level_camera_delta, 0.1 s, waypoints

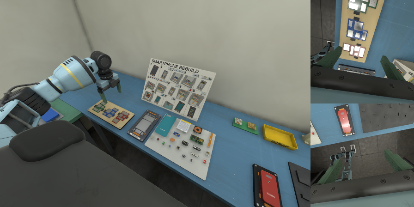R 459 240 -43, 0 100 0, 88 0 -48, 110. L -248 415 513, 0 100 0, 51 0 86, 101. Base. Head 29 43. Camera 1382, 0 68 73, 100 0 0

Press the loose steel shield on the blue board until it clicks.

R500501501500500500500 L501498501500500499508 B500500500 E499500
